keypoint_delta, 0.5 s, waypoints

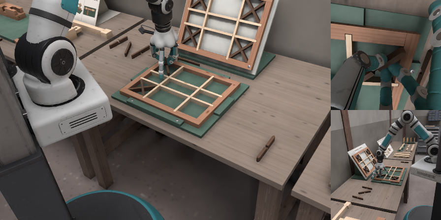R -57 718 1182, -1 100 10, 99 0 11, 5, tips 0 -10 146, 89 -29 145, 6 9 147, -6 9 146, -89 -29 145. Base. Camera 769, -5 63 77, 100 8 0

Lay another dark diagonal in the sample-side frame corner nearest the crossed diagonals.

R500508507506500487497500486t500521486i500500500m490483488r510486489l500500500 B500500500
